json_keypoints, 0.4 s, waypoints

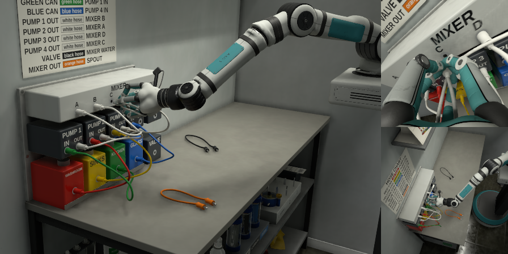R 741 554 299, 98 8 -20, -20 -2 -98, 13, tips 0 -8 141, 9 -7 146, 15 3 143, 8 19 141, -10 0 144. Base. Camera -110 1666 641, 45 -84 -29, -88 -48 3
{"arm": {"points": [624.3, 545.0, 322.9, 744.7, 554.8, 314.9, 738.2, 554.1, 282.9], "thumb": [0.0, -7.6, 141.0], "index": [8.8, -6.9, 145.7], "middle": [14.8, 2.5, 142.7], "ring": [7.5, 18.9, 141.1], "little": [-10.4, 0.2, 144.3]}, "base": [0.0, 0.0, 0.000]}

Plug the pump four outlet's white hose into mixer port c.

{"arm": {"points": [626.0, 545.3, 319.6, 746.6, 555.0, 315.0, 741.3, 554.4, 283.6], "thumb": [0.0, 7.1, 130.3], "index": [-23.0, 7.1, 115.8], "middle": [-10.2, -14.3, 119.9], "ring": [10.3, -14.1, 120.3], "little": [21.4, 6.0, 117.4]}, "base": [0.1, 0.0, 0.000]}
